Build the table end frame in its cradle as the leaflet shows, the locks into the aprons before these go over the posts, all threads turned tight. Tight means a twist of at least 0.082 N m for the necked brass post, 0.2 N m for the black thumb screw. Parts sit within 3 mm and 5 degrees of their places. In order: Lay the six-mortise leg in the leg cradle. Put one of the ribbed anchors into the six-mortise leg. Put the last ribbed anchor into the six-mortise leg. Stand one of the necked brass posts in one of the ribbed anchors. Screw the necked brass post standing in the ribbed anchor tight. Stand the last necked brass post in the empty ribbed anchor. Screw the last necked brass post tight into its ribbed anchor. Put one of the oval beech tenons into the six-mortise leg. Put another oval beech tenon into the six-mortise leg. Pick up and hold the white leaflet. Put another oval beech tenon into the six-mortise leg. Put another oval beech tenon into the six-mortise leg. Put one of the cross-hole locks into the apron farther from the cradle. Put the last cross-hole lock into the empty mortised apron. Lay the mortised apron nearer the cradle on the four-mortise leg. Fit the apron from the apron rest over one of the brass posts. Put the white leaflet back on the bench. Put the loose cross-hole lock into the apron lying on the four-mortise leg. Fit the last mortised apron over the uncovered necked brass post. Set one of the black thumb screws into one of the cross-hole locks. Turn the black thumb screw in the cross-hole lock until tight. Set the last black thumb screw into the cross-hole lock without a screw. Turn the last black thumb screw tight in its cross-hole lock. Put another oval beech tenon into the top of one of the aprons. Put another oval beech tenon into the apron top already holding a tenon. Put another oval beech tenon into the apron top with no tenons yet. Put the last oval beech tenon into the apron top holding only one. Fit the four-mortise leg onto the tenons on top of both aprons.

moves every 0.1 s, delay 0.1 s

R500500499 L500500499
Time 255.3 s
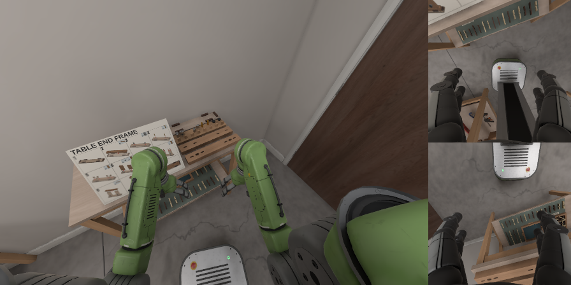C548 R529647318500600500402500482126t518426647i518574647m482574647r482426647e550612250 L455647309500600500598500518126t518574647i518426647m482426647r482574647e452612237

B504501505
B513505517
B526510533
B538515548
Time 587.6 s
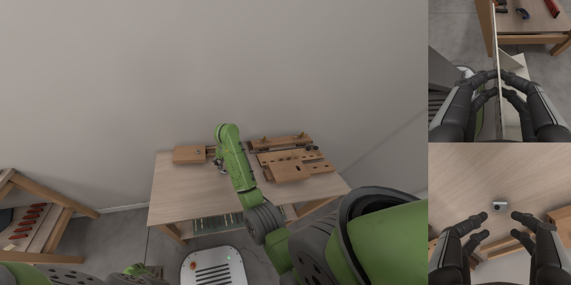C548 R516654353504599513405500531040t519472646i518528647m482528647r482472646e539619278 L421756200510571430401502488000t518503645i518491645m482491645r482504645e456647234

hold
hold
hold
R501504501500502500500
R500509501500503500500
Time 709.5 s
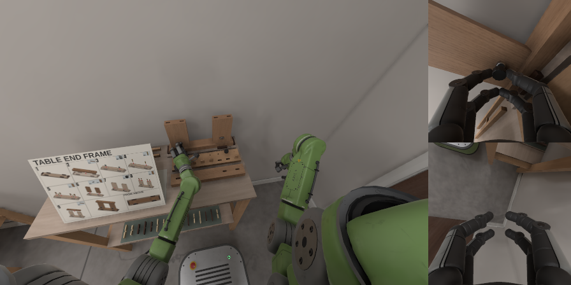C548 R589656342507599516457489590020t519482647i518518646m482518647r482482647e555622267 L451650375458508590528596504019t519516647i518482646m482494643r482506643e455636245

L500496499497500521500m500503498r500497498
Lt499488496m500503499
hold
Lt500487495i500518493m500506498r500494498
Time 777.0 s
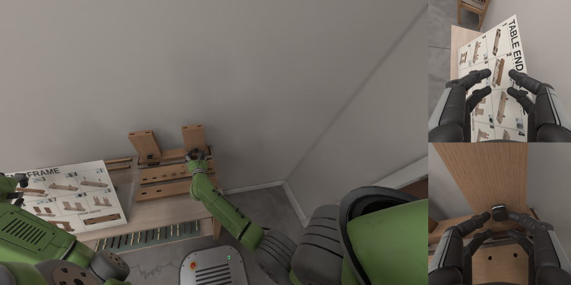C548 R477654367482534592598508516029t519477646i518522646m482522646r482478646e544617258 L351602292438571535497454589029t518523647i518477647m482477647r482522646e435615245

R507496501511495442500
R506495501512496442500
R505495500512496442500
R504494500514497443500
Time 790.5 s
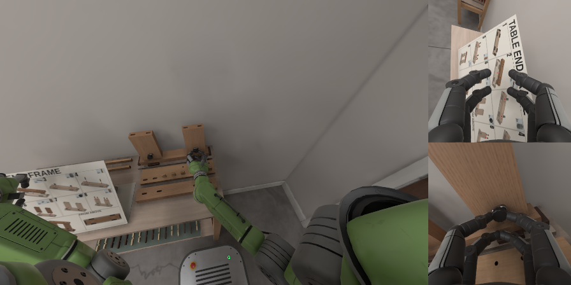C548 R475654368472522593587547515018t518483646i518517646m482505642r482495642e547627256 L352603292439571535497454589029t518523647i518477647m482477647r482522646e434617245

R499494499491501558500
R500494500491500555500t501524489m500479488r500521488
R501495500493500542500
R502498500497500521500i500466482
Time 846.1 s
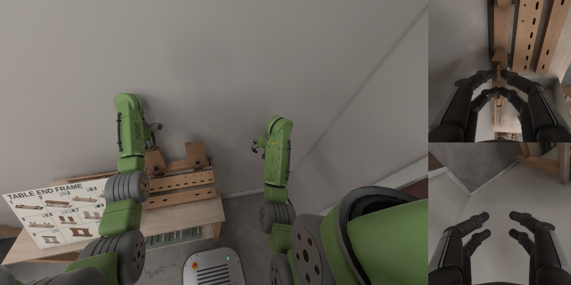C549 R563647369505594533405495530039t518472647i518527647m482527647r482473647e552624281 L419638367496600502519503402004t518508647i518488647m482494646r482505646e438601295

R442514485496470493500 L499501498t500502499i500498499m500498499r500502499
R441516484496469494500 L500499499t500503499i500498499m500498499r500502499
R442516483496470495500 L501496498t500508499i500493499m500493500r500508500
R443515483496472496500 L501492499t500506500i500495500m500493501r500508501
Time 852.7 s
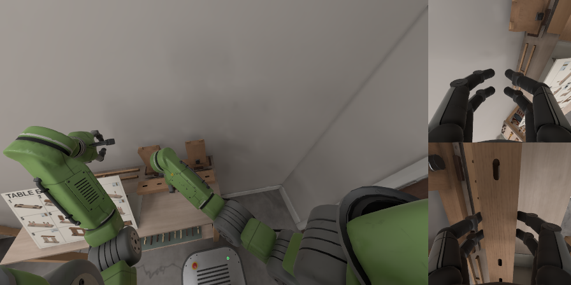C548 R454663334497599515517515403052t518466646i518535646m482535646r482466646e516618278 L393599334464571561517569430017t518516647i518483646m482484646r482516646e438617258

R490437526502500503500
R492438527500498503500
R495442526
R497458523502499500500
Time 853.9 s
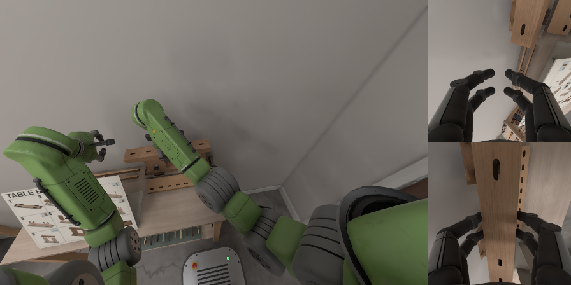C548 R448627354497598521518521404052t518466646i518535646m482535646r482466646e504594293 L393599334464571561517569430017t518516647i518483646m482484646r482516646e438617258

R502498498
hold
hold
hold
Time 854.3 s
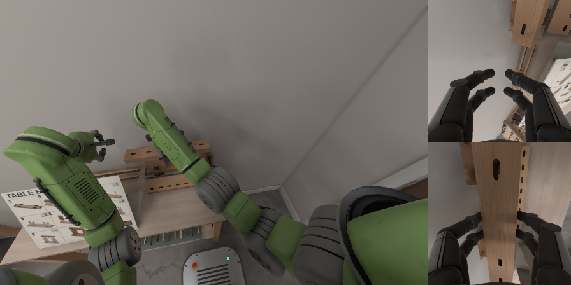C548 R449627354497598521518521404052t518466646i518535646m482535646r482466646e505595292 L393599334464571561517569430017t518516647i518483646m482484646r482516646e439617258

hold
R501498506
R499499514499500500500
R498500523e493488517
R497500527e493486520
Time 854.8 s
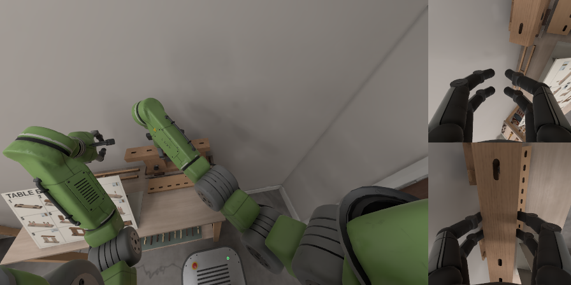C548 R448628357497598520518521404052t518466646i518535646m482535646r482466646e503593295 L393599334464571561517569430017t518516647i518483646m482484646r482516646e438617258

R498500529499500501500e493486521
R498500526e493485520
R499499521e495487516
R499499514e496491511
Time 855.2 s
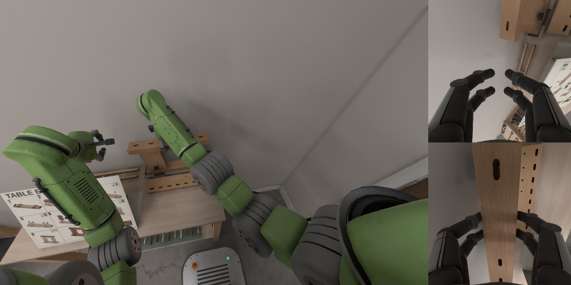C549 R447629368497598518518518403052t518466646i518535646m482535646r482466646e501587302 L393598334464571561517569430017t518516647i518483646m482484646r482516646e439617258

R501501507e498497506
R501502502e500501503
R501504499e500503501
R501504498e499504501 Le499499502
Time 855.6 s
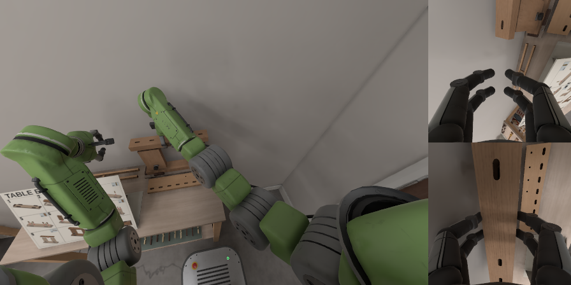C549 R446630372497598518518519403052t518466646i518535646m482535646r482466646e500585305 L393598334464571561517569430017t518516647i518483646m482484646r482516646e439617258

R502504498
R502503499
hold
R502499499
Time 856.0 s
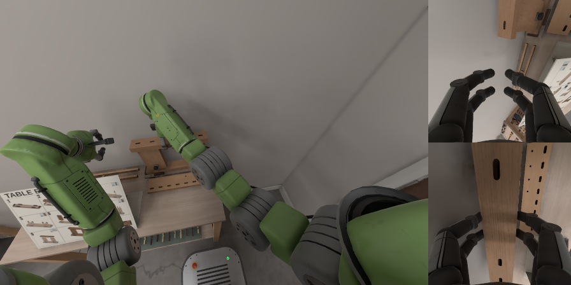C549 R446632372497598519518519404052t518466646i518535646m482535646r482466646e500587305 L393598334464571561517569430017t518516647i518483646m482484646r482516646e438616258

R502498498
hold
hold
hold
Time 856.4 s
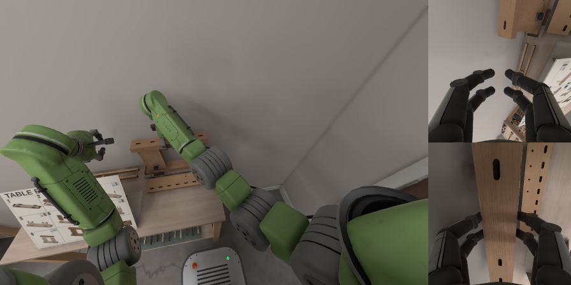C549 R446632372497598519518519404052t518466646i518535646m482535646r482466646e500587305 L393598334464571561517569430017t518516647i518483646m482484646r482516646e438616258

hold
R502497498
hold
hold
Rt500530490i501456482m501456481r501542483
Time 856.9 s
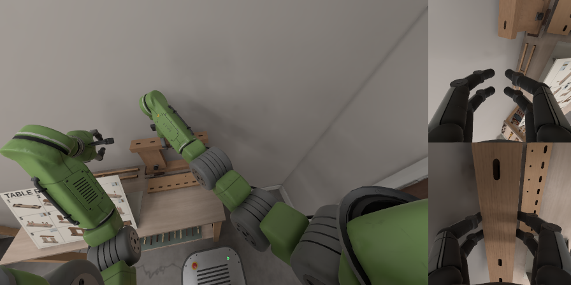C549 R446632372497598519518519404052t518466646i518535646m482535646r482466646e500587305 L393598334464571561517569430017t518516647i518483646m482484646r482516646e438616258

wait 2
R501498498
R501500498
R501501498
R502502498
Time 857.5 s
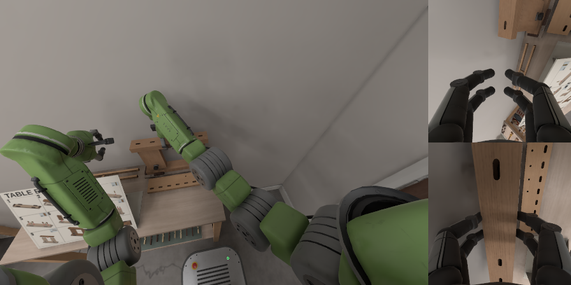C549 R446632372497598519518519404052t518466646i518535646m482535646r482466646e500587305 L393598334464571561517569430017t518516647i518483646m482484646r482516646e438616258

R502502499
R502503499
R502502499
R502502498
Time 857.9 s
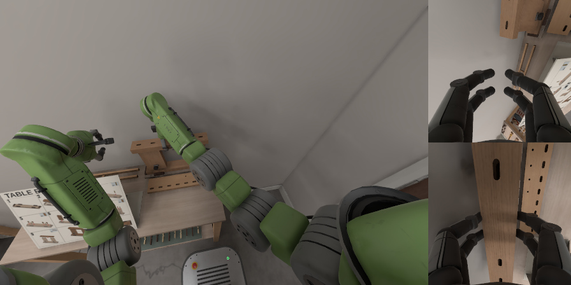C549 R446634372497598519518519404052t518466646i518535646m482535646r482466646e500588305 L393598334464571561517569430017t518516647i518483646m482484646r482516646e438616258

hold
R501498498
hold
hold
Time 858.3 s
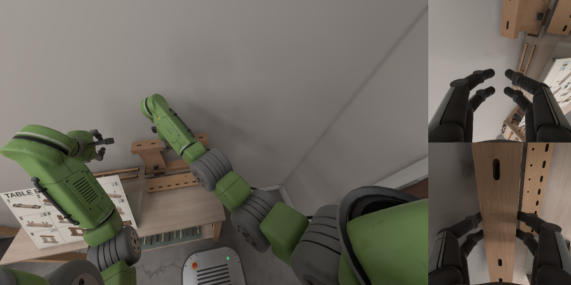C549 R446635372497598519518519404052t518466646i518535646m482535646r482466646e500589305 L393598334464571561517569430017t518516647i518483646m482484646r482516646e438616258

hold
R501499499t500516497i501476494m501476494r501523495
Rt499500500i500499500m500499500r500501500
Rt500499500i500501500m500501500r500499500
Rt500499500i500501500m500501500r500499500
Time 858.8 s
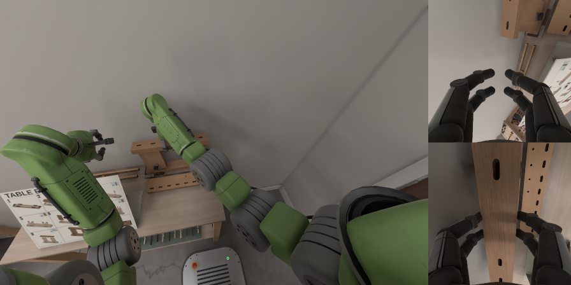C548 R445635372496598519518519404055t518465646i518536646m482536647r482465647e500589305 L393597334464571561517569430017t518516647i518483646m482484646r482516646e438616258

R502500499t500499500i500501500m500501500r500499500
Rt500498500i500502500m500502500r500498500
Rt500497500i500503500m500503500r500497500
hold
Ri500501500m500501500
hold
R501496498
R501490498
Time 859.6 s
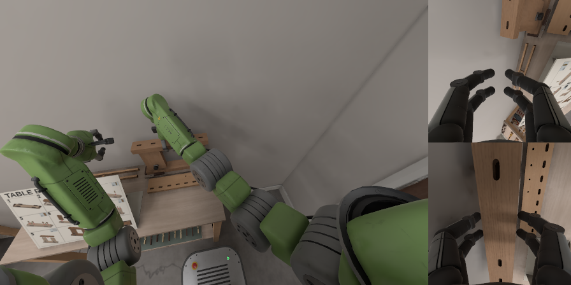C548 R446635372497598519518519404063t518461647i518540646m482540646r482461646e500589305 L393598334464571561517569430017t518516647i518483646m482484646r482516646e438616258

R501483499
R502477499
R502476491502500499500
R503481477505499497500
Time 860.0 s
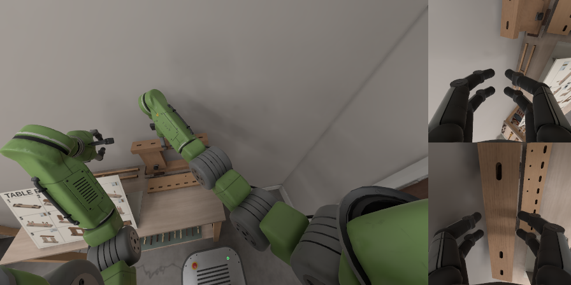C548 R446630372496598519518519404063t518461647i518540646m482540646r482461646e500586305 L393598334464571561517569430017t518516647i518483646m482484646r482516646e438616258

R509490466507498498500
R519495461506497501500
R528501458507495500500
R531505456510493495500
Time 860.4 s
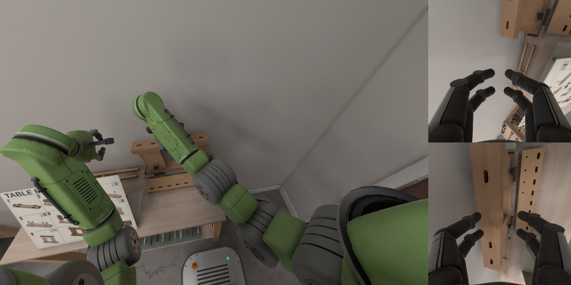C548 R449624361496596527521527406063t518461647i518540646m482540646r482461646e505592295 L393598334464571561517569430017t518516647i518483646m482484646r482516646e439616258

R532504454506495493500
R534498452495501496500
R531493456487506500500
R523490466485508503500e517488493
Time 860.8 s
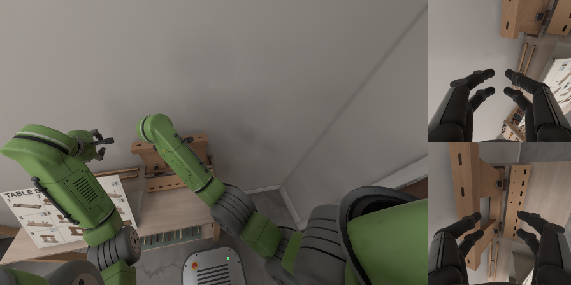C548 R462624344499594533527533409063t518461647i518540646m482540646r482461646e516600280 L393597334464571561517569430017t518516647i518483646m482484646r482516646e438616259

R514491479488506504500e510490499
Re504494502
R503499497497501500500
hold
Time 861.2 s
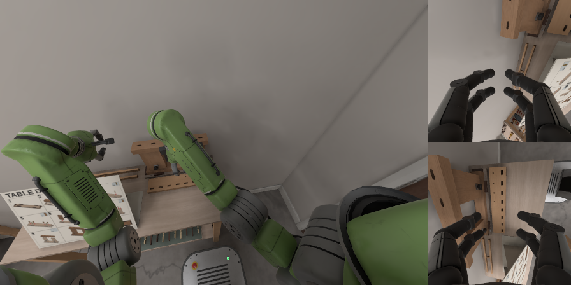C548 R468622334496598519519520404063t518461647i518540646m482540646r482461646e521598277 L393598334464571561517569430017t518516647i518483646m482484646r482516646e438617258

R501499499
hold
hold
hold
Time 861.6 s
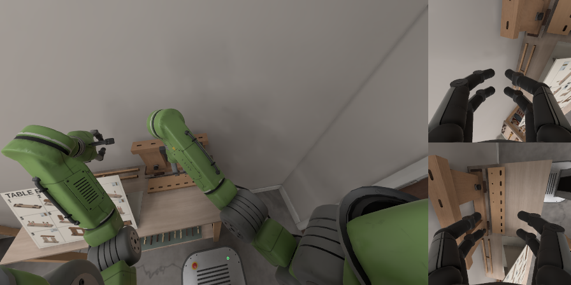C548 R468622334496598518518519403063t518461647i518540646m482540646r482461646e522597277 L393598334464571561517569430017t518516647i518483646m482484646r482516646e438617258

hold
hold
hold
hold
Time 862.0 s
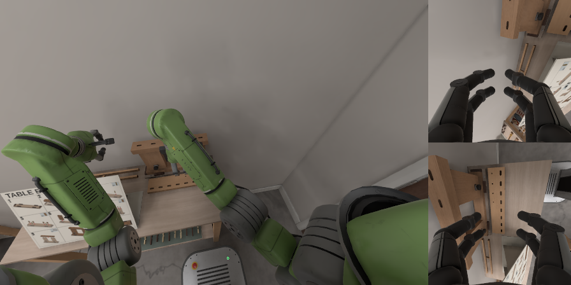C548 R468622334496598518518519403063t518461647i518540646m482540646r482461646e521597277 L393598334464571561517569430017t518516647i518483646m482484646r482516646e438617258

hold
hold
hold
hold
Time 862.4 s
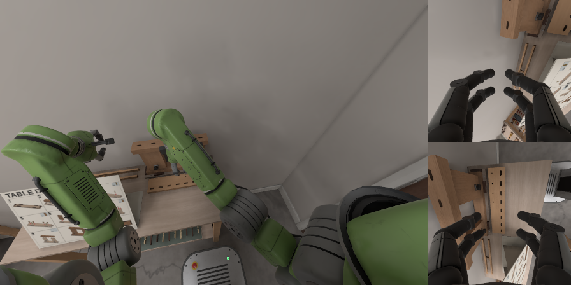C548 R468622334496598518518519403063t518461647i518540646m482540646r482461646e521597277 L393598334464571561517569430017t518516647i518483646m482484646r482516646e438617258

done
